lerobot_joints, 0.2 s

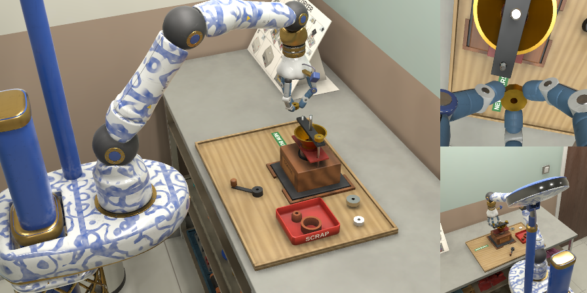R joints 12 30 31 83 -18 73 -142, 555 72 214, 0 -4 -100, -96 28 -2, 19, tips 0 -18 146, 16 9 145, -15 9 145. Torso joints 574. Base. Camera -11 -1308 1115, 20 80 -57, 96 -28 -6
{"j1.pos": 11.6, "j2.pos": 29.5, "j3.pos": 30.9, "j4.pos": 82.7, "j5.pos": -18.0, "j6.pos": 72.7, "j7.pos": -142.2, "grip.pos": 14, "thumb_x.pos": 0.0, "thumb_y.pos": -17.6, "thumb_z.pos": 145.5, "index_x.pos": 15.9, "index_y.pos": 8.9, "index_z.pos": 145.2, "middle_x.pos": -14.9, "middle_y.pos": 8.6, "middle_z.pos": 145.5, "t1.pos": 574.1, "forward.pos": 0.0, "left.pos": 0.0, "turn_left.pos": 0.0}

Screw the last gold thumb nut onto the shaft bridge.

{"j1.pos": 14.5, "j2.pos": 31.8, "j3.pos": 35.1, "j4.pos": 79.3, "j5.pos": -21.8, "j6.pos": 75.6, "j7.pos": -165.0, "grip.pos": 3, "thumb_x.pos": 0.0, "thumb_y.pos": -8.8, "thumb_z.pos": 141.5, "index_x.pos": 5.0, "index_y.pos": 2.4, "index_z.pos": 139.5, "middle_x.pos": -3.1, "middle_y.pos": 1.8, "middle_z.pos": 139.5, "t1.pos": 574.1, "forward.pos": 0.1, "left.pos": 0.0, "turn_left.pos": 0.0}
